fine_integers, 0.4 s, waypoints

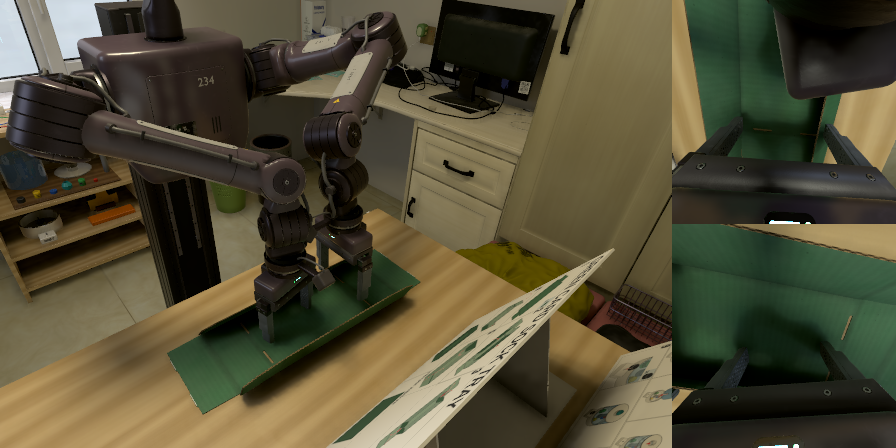R 498 -34 814, 0 0 -100, 24 -97 0, 94. L 509 87 853, 4 0 -100, -100 2 -4, 106. Base. Camera 962 -339 1395, -62 55 -56, 65 76 3
49797,-3354,81372,31171,3741,-33,9412,50934,8731,85274,-21780,22258,-417,10605,0,0,0

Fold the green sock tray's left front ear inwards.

49648,-3487,80227,30973,3825,-64,9492,44801,13252,84771,-21187,21813,-1588,4647,14,2,2
